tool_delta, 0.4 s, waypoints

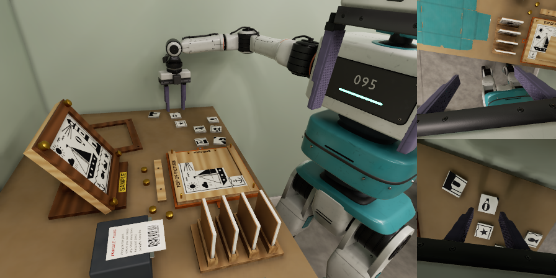R -127 477 1013, 1 100 -1, 92 0 39, 59. L 220 154 314, 0 100 0, -52 0 86, 128. Base. Camera 1391, 2 53 85, 100 -5 0

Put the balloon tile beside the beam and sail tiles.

R514503507500501510500 L500500500 B500500500
